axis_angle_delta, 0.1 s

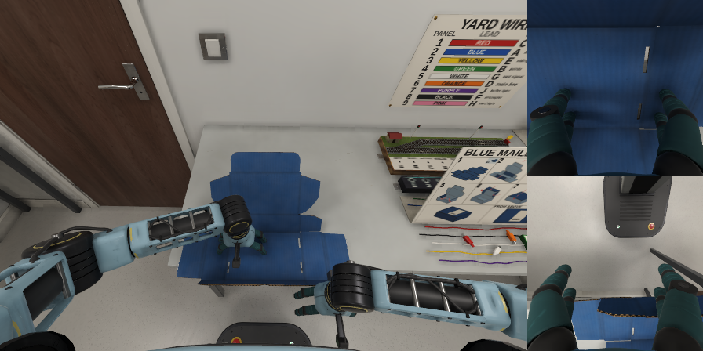R 214 -151 845, 2 1 -100, 0 100 1, 112, tips 19 -66 131, 19 66 131, -19 65 131, -19 -66 131. L 372 70 815, 4 0 -100, 0 100 0, 112, tips 19 66 131, 19 -66 131, -19 -66 131, -19 66 131. Base. Head 1 53. Camera 125 0 1505, 60 1 -80, 2 -100 0

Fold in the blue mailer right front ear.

right position: -0.1 -0.3 -0.1; rotation: -0.26 0.96 -0.08 1.0; thumb: 0.0 0.0 0.0; index: 0.0 -0.1 0.0; middle: 0.0 0.0 0.0; ring: 0.0 0.1 0.0
left position: -0.1 0.1 -0.5; rotation: -0.56 -0.27 -0.78 0.5; gripper: 10.1; thumb: 0.0 -0.3 0.1; index: 0.0 0.2 0.1; middle: 0.0 0.1 0.1; ring: 0.0 -0.1 0.1
base: 0.0 0.0 0.0
